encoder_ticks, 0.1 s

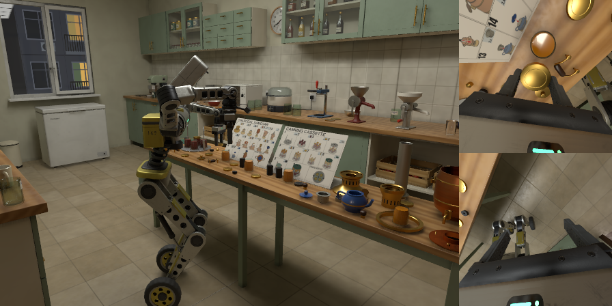R joints -6 122 24 115 126 -89 34, 335 -322 300, 0 0 -100, 0 -100 0, 110. L joints 62 101 -68 129 -90 83 -1, 279 394 117, 0 0 -100, -50 -87 0, 57. Torso joints 325. Base. Camera 299 -1813 616, 2 97 -25, 100 -3 -1
1976,3440,2317,3361,3476,1034,2433,110,2758,3192,1270,3517,1030,2989,2042,57,325,0,0,2048

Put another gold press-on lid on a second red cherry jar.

1977,3439,2317,3362,3476,1034,2433,110,2768,3207,1285,3517,1050,3005,2028,47,325,0,0,2048
